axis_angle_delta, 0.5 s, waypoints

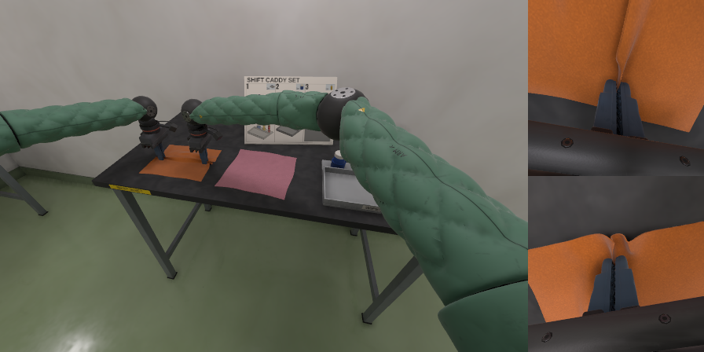R 844 277 13, 0 0 -100, -99 11 0, 2. L 865 469 13, 0 0 -100, -99 11 0, 2. Base. Camera 148 9 511, 77 2 -64, 3 -100 0

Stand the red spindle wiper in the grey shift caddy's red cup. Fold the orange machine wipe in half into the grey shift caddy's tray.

right position: 0.1 0.0 3.6; rotation: -0.18 0.91 -0.37 0.3; gripper: 0.1
left position: 0.2 0.1 3.5; rotation: -0.83 0.03 -0.55 0.1; gripper: 0.1
base: 0.0 0.0 0.0
